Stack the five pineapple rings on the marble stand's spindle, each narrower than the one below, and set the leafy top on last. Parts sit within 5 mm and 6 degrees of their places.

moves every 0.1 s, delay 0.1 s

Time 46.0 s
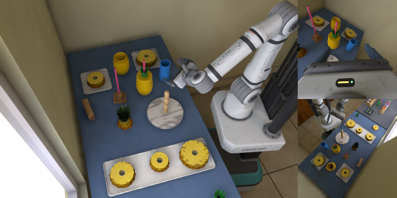C554 R529722454459552575567461563110e624646448

hold
R500497500
R500491500e500491500
R500483500e499482500
R500476500e500477500
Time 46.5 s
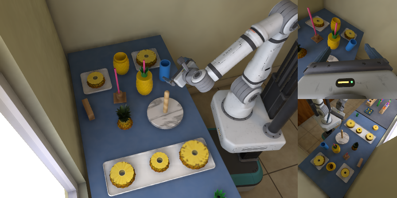C554 R529719454459552575567461563110e625645448

R500473500e502478501
R500475500e502479501
R500479500e500479500
R500480500e499479500
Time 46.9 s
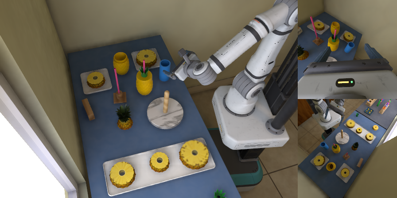C554 R529708454459552575567461563110e625636448

R500481500e499479499
R500487500e497480498
hold
hold
